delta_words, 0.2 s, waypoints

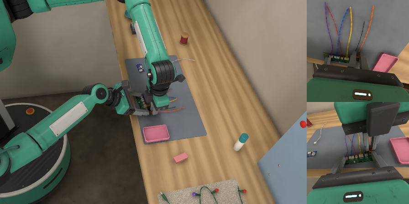R 42 854 647, 80 54 28, 33 0 -94, 85. L 91 852 618, -2 100 0, 34 0 -94, 11. Camera 870, 8 79 61, 99 -10 0

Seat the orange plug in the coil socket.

R down 9 near 1 tipleft 1 open 1 L down 1 tipaway 0 close 3
